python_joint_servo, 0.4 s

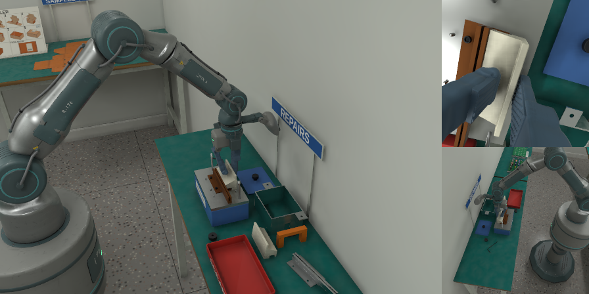R joints -19 41 94 0 46 100, 590 196 120, 0 0 -100, 99 17 0, 17. Torso joints 195. Base. Camera 438 -901 898, 9 84 -53, 99 -13 -3
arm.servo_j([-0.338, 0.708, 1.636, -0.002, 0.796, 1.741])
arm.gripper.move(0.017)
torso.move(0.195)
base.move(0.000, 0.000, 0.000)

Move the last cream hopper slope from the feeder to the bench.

arm.servo_j([-0.339, 0.706, 1.646, -0.003, 0.788, 1.742])
arm.gripper.move(0.010)
